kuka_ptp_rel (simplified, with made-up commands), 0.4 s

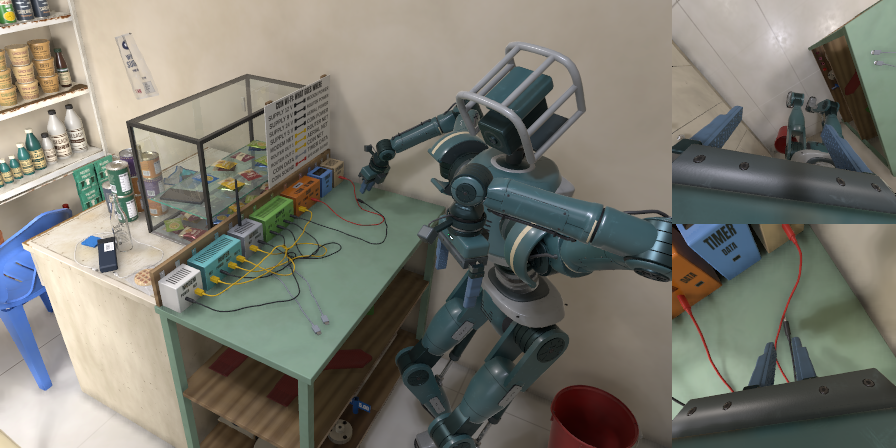R joints 78 127 -109 107 64 -44 59, 154 -678 855, 18 -38 -91, -90 -44 0, 23. L joints -6 124 36 120 -47 95 -136, 307 281 1174, 0 0 -100, 0 -100 0, 110. Torso joints 390. Base. Camera 750 984 1800, -24 -81 -53, -96 27 2

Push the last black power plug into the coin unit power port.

R: PTP_REL {A1 -0.03, A2 0.16, A3 -0.37, A4 -0.25, A5 0.05, A6 0.49, A7 -0.14}
